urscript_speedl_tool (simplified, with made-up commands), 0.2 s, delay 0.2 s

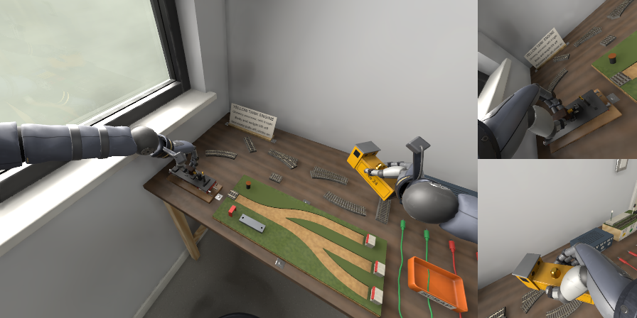R 398 422 370, -20 64 74, 97 0 26, 41, tips 15 14 124, 20 70 125, 4 71 126, -12 71 122, -27 79 109. L -175 523 465, 0 100 0, -52 0 -85, 14, tips 16 -31 124, 25 -59 126, 8 -60 126, -9 -41 58, -21 -41 53. Base. Camera 613, 0 72 70, 100 0 0

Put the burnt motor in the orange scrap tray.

right: speedl(in_tool([0.000, 0.000, 0.000, 0.00, 0.00, 0.00]), a=5)
right: rq_move(186)
right: set_thumb([0.000, 0.000, 0.000])
right: set_index([0.000, 0.000, 0.000])
right: set_middle([0.000, 0.000, 0.000])
right: set_ring([0.000, 0.000, 0.000])
right: set_little([0.000, 0.000, 0.000])
left: speedl(in_tool([-0.002, -0.004, -0.009, -0.02, 0.02, 0.00]), a=5)
left: rq_move(255)
left: set_thumb([0.000, 0.000, 0.000])
left: set_index([0.000, 0.000, 0.000])
left: set_middle([0.000, 0.000, 0.000])
left: set_ring([0.000, 0.000, 0.000])
left: set_little([0.000, 0.000, 0.000])
set_base([0.000, 0.000, 0.00])
